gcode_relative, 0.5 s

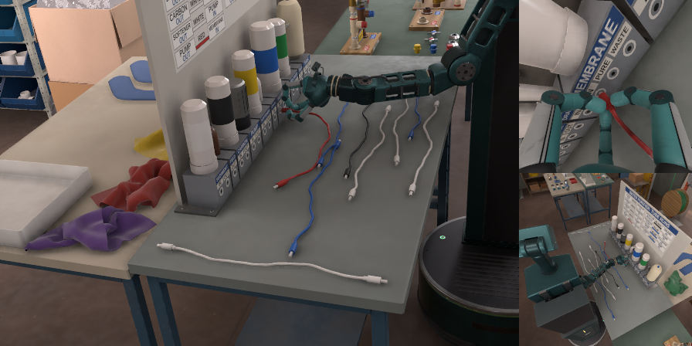R 229 -617 44, -1 -84 -55, 1 55 -84, 12, tips 0 -9 128, 15 9 137, -15 9 137. Base. Camera 1872 -42 850, -80 -33 -50, -32 94 -12

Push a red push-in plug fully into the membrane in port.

G91 G1 X0.7 Y5.5 Z0.1 A-2.6 B0.2 C-0.6 S16.4
M100 (thumb) 0.0 -6.1 6.2
